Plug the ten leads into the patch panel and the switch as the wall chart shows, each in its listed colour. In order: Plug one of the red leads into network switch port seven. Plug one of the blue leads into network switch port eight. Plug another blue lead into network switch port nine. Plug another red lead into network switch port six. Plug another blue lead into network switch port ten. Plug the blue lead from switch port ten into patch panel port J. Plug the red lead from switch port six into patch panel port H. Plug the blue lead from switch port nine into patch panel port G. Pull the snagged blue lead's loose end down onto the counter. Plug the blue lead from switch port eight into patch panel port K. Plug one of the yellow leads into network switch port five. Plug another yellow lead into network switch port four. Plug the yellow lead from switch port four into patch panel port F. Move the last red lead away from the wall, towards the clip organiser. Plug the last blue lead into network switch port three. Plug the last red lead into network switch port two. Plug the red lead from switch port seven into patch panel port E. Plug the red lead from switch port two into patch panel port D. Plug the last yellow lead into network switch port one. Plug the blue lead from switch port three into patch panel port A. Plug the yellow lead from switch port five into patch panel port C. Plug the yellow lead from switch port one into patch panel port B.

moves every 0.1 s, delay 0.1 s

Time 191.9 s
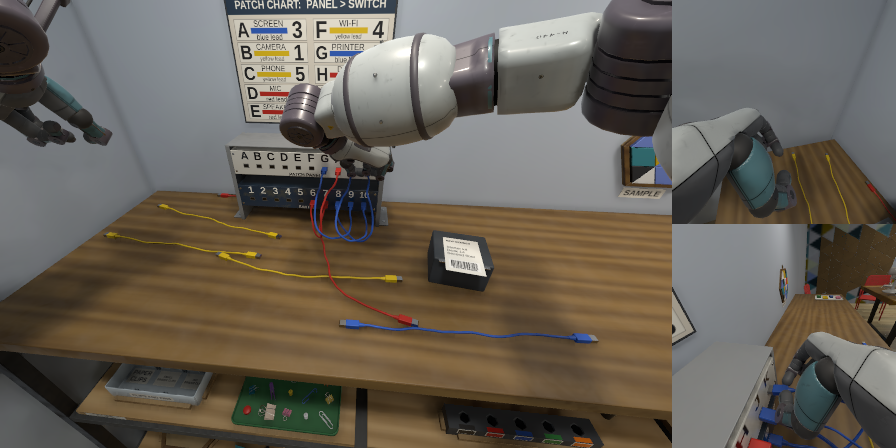C535 R519572409509583555599499485001t523541633i527570636m509556578e577504323 L388540366505584554600500491014t524466633i526418635m508446593e340513249 E495534

Rt504523488i505478486
hold
hold
R500501501500501500500t504521489i504480487m500500501
R500500499t503512494i502491493m500499506
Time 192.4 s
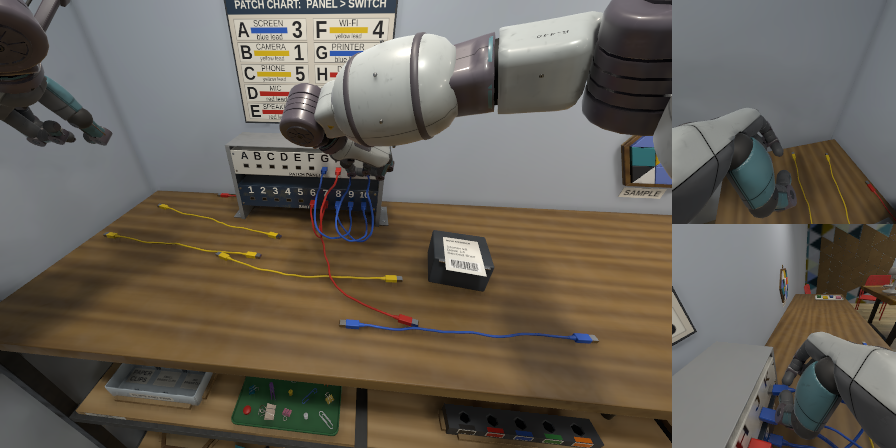C535 R519572409509583555599499485001t523542633i527570636m509556578e577504323 L388540366505584554600500491014t524466633i526418635m508446593e340513249 E495534

R500499499t502501499i500503498m499501509
R500499499t501497500i499508499m499499511
R499500496500502500500t501496500i499508500m500499509
R497501492499504501500i499506500
